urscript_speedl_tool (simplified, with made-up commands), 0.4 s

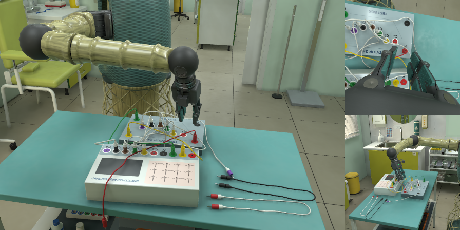R 65 491 904, 13 92 36, 94 0 -33, 36. Camera 664, 1 48 88, 100 -2 0

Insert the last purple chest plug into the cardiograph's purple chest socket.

speedl(in_tool([-0.080, 0.207, 0.066, 0.25, -0.50, -0.88]), a=5)
rq_move(173)
